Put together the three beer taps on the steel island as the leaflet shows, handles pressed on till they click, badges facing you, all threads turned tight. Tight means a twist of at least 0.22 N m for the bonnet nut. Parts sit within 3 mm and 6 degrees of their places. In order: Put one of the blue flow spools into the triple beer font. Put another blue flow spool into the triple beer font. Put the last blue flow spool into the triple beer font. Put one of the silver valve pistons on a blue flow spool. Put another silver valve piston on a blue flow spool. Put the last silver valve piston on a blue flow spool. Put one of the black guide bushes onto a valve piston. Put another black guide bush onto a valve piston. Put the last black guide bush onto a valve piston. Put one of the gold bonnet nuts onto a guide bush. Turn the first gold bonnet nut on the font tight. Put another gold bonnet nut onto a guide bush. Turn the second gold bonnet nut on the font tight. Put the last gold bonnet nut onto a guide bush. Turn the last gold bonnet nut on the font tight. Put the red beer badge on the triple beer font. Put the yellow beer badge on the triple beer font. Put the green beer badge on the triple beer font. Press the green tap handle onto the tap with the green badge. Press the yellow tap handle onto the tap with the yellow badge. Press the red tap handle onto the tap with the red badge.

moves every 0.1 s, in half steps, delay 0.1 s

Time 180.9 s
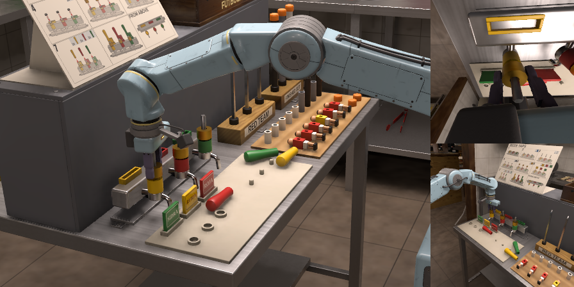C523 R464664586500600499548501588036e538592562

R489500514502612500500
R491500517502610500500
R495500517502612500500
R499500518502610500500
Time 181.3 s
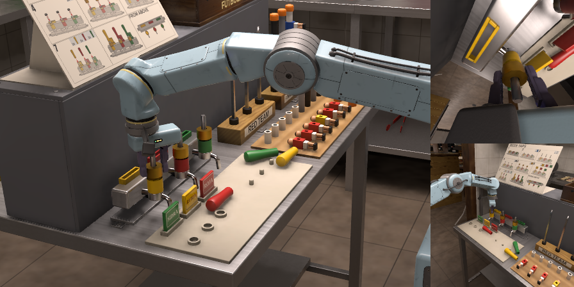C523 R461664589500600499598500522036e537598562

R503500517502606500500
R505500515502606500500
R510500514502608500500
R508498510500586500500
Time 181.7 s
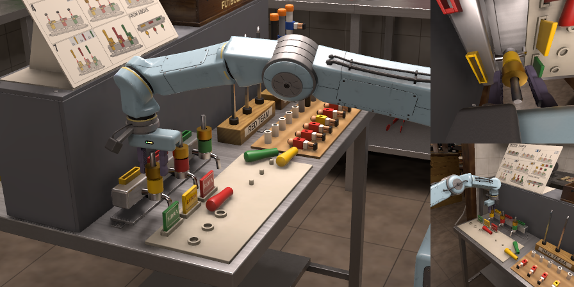C523 R462664592500600500583500445036e536599561

R505498505500544500500
hold
hold
hold
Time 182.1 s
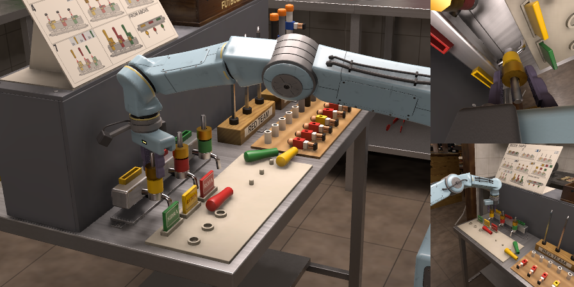C523 R463664593500600500564500423036e536599561

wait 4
R500496500500500500510
R500496502
hold
R498502500500492500500
R493502495500456500500
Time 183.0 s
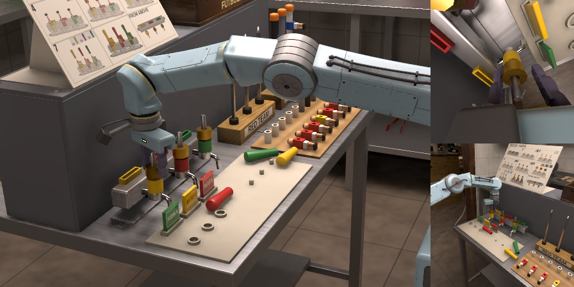C523 R463663594500600500564500423046e536599561

R490502490500416498500
R492500486500398498500
R493500483500392500500
R498498479500392500500
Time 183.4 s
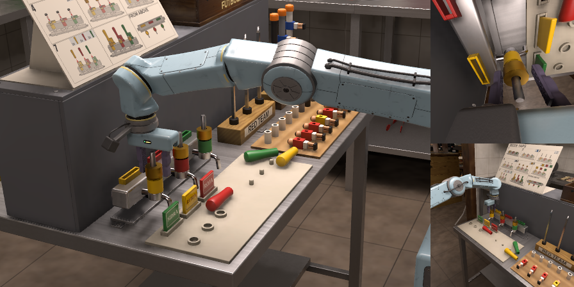C523 R461663591500600500597500474046e536601563

R501500480500390500500
R505500483500390500500
R511500484500390498500
R515500486500390498500
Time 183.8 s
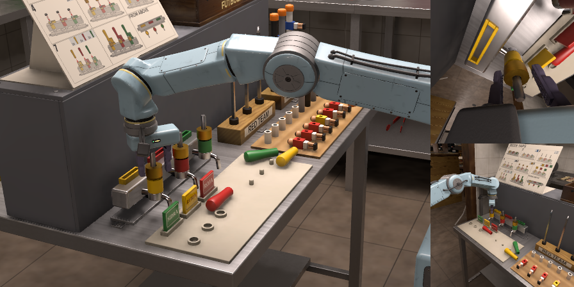C523 R461663587500600500584500554046e537595562

R514500488500390500500
R517500493500390500500
R519500497500388500500
R520500499500388498500
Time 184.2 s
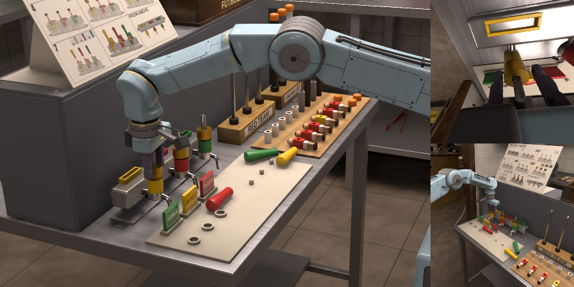C523 R465663585500600500516500599046e540588564

R520500503500390498500
R519500507500390500500
R516500513500390500500
R514500515500390500500
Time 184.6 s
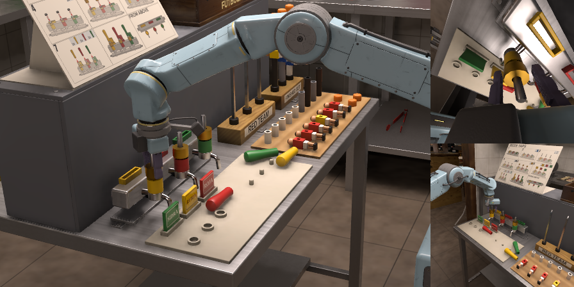C523 R469663586500600500437500578046e544583569

R509500516498394500500
R507500519498396498500
R501502518500398498500
R498500514500420500500
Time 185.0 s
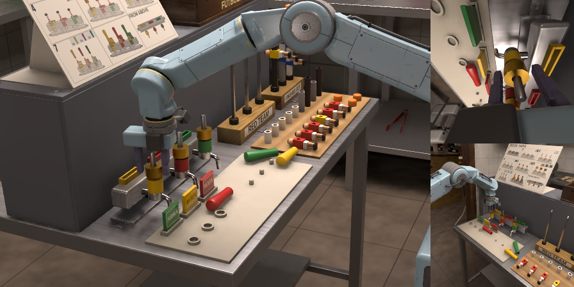C523 R471663589501600500400501510046e545584575

R499498508500462500500
R500500502500490500500
R500502498
hold
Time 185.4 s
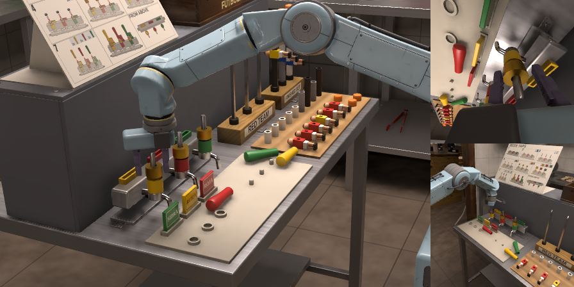C523 R470663591500600500402500483046e546585576

hold
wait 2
R500502502
hold
hold
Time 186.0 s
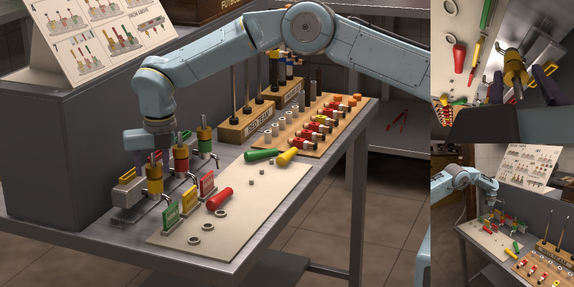C523 R470664591500600500401500483046e546585576

hold
R498500498500500500480
hold
R498500500
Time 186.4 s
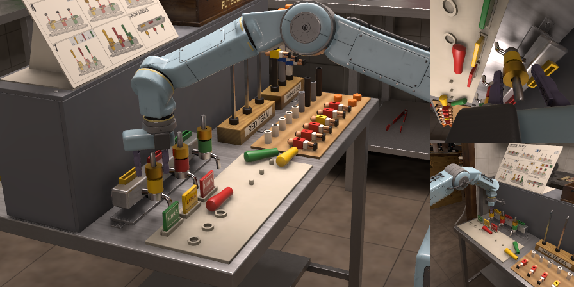C523 R470664591500600500401500483038e546585576

R498500500500508500500
R499500494500542500500
R500500488500580500500
R496500485500598502500
